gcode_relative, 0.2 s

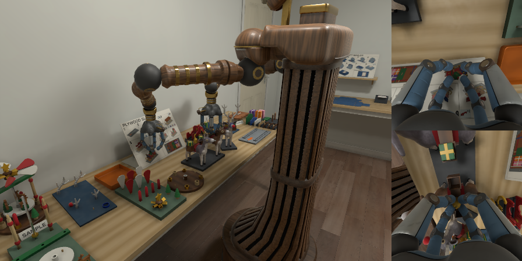R 411 72 179, 0 0 -100, 60 -80 -1, 17, tips 0 -17 179, 17 0 178, 0 19 179, -19 -1 179. L 628 374 112, -1 0 -100, -65 76 0, 34, tips 0 27 178, 27 0 179, 0 -26 178, -26 0 179. Base. Camera -379 1232 711, 58 -73 -35, -79 -61 -2

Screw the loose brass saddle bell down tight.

T1 G91 G1 X-1.2 Y-1.5 Z-0.9 A-0.5 B0.0 C0.5 S16.3
T1 M100 (thumb) 0.0 -7.1 3.0
T1 M100 (index) 9.1 -1.0 4.0
T1 M100 (middle) 2.0 9.1 4.0
T1 M100 (ring) -9.1 1.0 4.0
T2 G91 G1 X0.0 Y0.0 Z0.0 A0.0 B0.0 C0.0 S34.1
